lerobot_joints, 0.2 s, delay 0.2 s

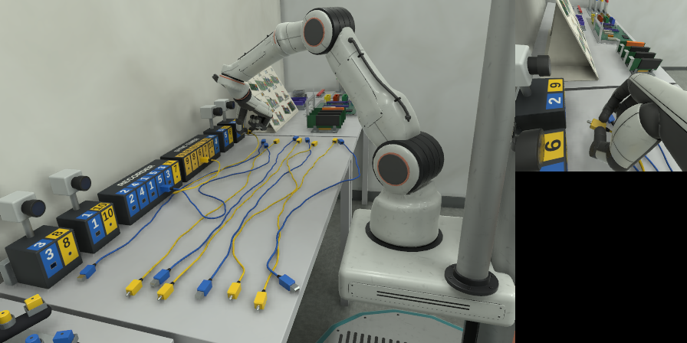R joints 29 31 81 -63 66 104, 629 -466 53, 34 -16 -93, -52 -86 -4, 1, tips 24 51 154, 26 82 157, 9 63 90, -14 59 80, -31 59 72. Torso joints 344. Base. Camera 86 826 429, 35 -87 -36, -94 -34 -8
{"j1.pos": 29.3, "j2.pos": 31.4, "j3.pos": 81.4, "j4.pos": -62.6, "j5.pos": 66.0, "j6.pos": 103.7, "grip.pos": 0, "thumb_x.pos": 24.4, "thumb_y.pos": 50.6, "thumb_z.pos": 154.0, "index_x.pos": 25.6, "index_y.pos": 81.8, "index_z.pos": 156.5, "middle_x.pos": 9.1, "middle_y.pos": 63.3, "middle_z.pos": 89.7, "ring_x.pos": -14.4, "ring_y.pos": 59.2, "ring_z.pos": 80.0, "little_x.pos": -30.9, "little_y.pos": 58.9, "little_z.pos": 72.3, "t1.pos": 344.2, "forward.pos": 0.0, "left.pos": 0.0, "turn_left.pos": 0.0}

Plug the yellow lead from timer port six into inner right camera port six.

{"j1.pos": 31.7, "j2.pos": 24.7, "j3.pos": 91.1, "j4.pos": -57.5, "j5.pos": 50.1, "j6.pos": 95.8, "grip.pos": 0, "thumb_x.pos": 26.1, "thumb_y.pos": 62.4, "thumb_z.pos": 148.8, "index_x.pos": 27.6, "index_y.pos": 70.0, "index_z.pos": 150.5, "middle_x.pos": 9.1, "middle_y.pos": 64.2, "middle_z.pos": 88.7, "ring_x.pos": -14.4, "ring_y.pos": 61.2, "ring_z.pos": 79.0, "little_x.pos": -30.2, "little_y.pos": 58.9, "little_z.pos": 71.9, "t1.pos": 344.2, "forward.pos": -0.1, "left.pos": 0.0, "turn_left.pos": 0.0}
